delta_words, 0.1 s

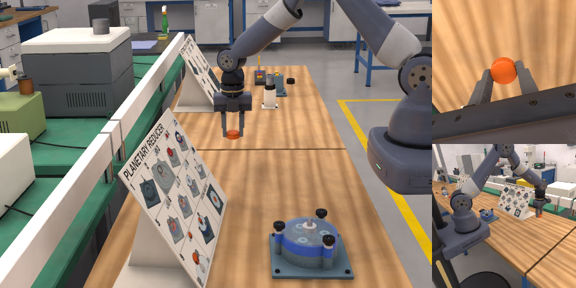R 35 523 1455, -1 100 0, 100 1 1, 38. Base. Camera 655, -1 36 93, 100 3 0

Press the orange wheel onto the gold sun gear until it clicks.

R right 16 up 1 near 51 tipaway 0 close 11 B500500500
